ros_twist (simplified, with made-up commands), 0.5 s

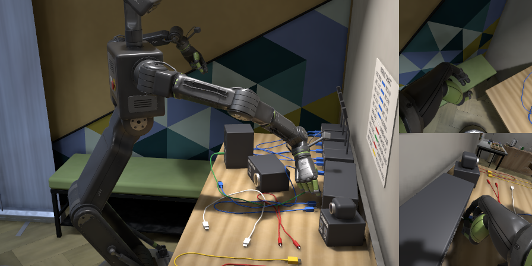R 557 -477 30, 34 -24 -91, -53 -85 3, 0, tips 14 38 105, 18 56 108, 7 45 63, -10 43 56, -22 42 51. L 418 395 294, 29 -47 -84, -60 -77 22, 20, tips 15 -29 124, 23 -64 125, 6 -64 125, -10 -40 66, -21 -39 59. Base. Camera -276 -1715 794, 28 89 -35, 95 -31 0

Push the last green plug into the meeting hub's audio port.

right_twist: {linear: {x: 0.007, y: -0.008, z: 0.000}, angular: {x: 0.01, y: 0.00, z: 0.03}}
right_gripper: {position: 0.000}
right_thumb: {thumb_x: -0.002, thumb_y: -0.002, thumb_z: 0.002}
right_index: {index_x: 0.000, index_y: 0.000, index_z: 0.000}
right_middle: {middle_x: 0.000, middle_y: 0.000, middle_z: -0.002}
right_ring: {ring_x: 0.000, ring_y: 0.000, ring_z: 0.000}
right_little: {little_x: 0.000, little_y: 0.000, little_z: 0.000}
left_twist: {linear: {x: 0.001, y: -0.001, z: 0.000}, angular: {x: 0.00, y: 0.00, z: 0.00}}
left_gripper: {position: 0.020}
left_thumb: {thumb_x: 0.000, thumb_y: 0.000, thumb_z: 0.000}
left_index: {index_x: 0.000, index_y: 0.000, index_z: 0.000}
left_middle: {middle_x: 0.000, middle_y: 0.000, middle_z: 0.000}
left_ring: {ring_x: 0.000, ring_y: 0.000, ring_z: 0.000}
left_little: {little_x: 0.000, little_y: 0.000, little_z: 0.000}
cmd_vel: {linear: {x: 0.000, y: 0.000}, angular: {z: 0.000}}
